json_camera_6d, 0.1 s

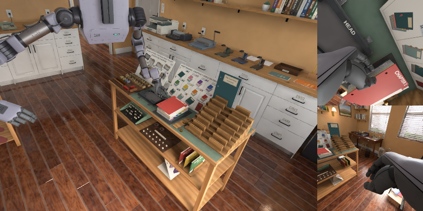R -574 56 826, 25 49 84, 91 17 -38, 14, tips 15 32 125, 22 62 125, 5 61 126, -11 40 66, -27 37 60. L 67 -74 1527, 64 70 -31, 32 -61 -72, 17, tips 15 -31 124, 22 -63 125, 5 -63 125, -11 -40 66, -27 -38 59. Base. Camera 867, 8 -82 -56
{"right": {"position": [-0.574, 0.056, 0.826], "rotation": [0.326, -0.856, 0.400, 0.910, 0.171, -0.377], "gripper": 0.014, "thumb": [0.015, 0.032, 0.125], "index": [0.022, 0.062, 0.125], "middle": [0.005, 0.061, 0.126], "ring": [-0.011, 0.040, 0.066], "little": [-0.027, 0.037, 0.060]}, "left": {"position": [0.067, -0.074, 1.527], "rotation": [0.696, -0.364, 0.619, 0.321, -0.613, -0.722], "gripper": 0.017, "thumb": [0.015, -0.031, 0.124], "index": [0.022, -0.063, 0.125], "middle": [0.005, -0.063, 0.125], "ring": [-0.011, -0.040, 0.066], "little": [-0.027, -0.038, 0.059]}, "base": [0.000, 0.000, 0.000]}

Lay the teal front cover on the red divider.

{"right": {"position": [-0.573, 0.056, 0.826], "rotation": [0.326, -0.856, 0.401, 0.910, 0.171, -0.377], "gripper": 0.014, "thumb": [0.015, 0.032, 0.125], "index": [0.022, 0.062, 0.126], "middle": [0.005, 0.061, 0.126], "ring": [-0.012, 0.040, 0.066], "little": [-0.027, 0.037, 0.060]}, "left": {"position": [0.065, -0.091, 1.516], "rotation": [0.585, -0.376, 0.719, 0.384, -0.652, -0.654], "gripper": 0.035, "thumb": [0.015, -0.020, 0.124], "index": [0.023, -0.073, 0.125], "middle": [0.005, -0.073, 0.125], "ring": [-0.011, -0.040, 0.066], "little": [-0.027, -0.038, 0.059]}, "base": [0.000, 0.000, 0.000]}
